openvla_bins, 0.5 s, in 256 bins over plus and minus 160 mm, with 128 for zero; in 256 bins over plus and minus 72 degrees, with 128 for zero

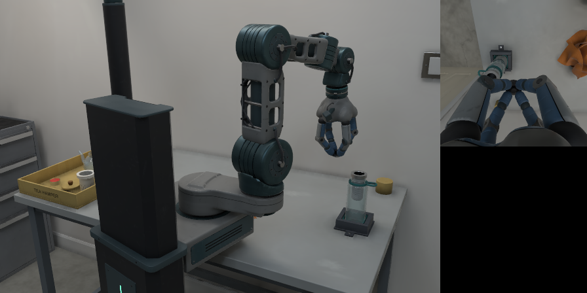R 341 5 1261, 11 91 39, -28 -35 89, 18, tips 0 -19 158, 19 0 158, 0 18 158, -18 0 158. Base. Camera 650, -2 -95 -31

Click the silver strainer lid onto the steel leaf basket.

173 144 114 121 125 136 5 128 128 128 128 128 128 128 128 128 128 128 128 128 128 128
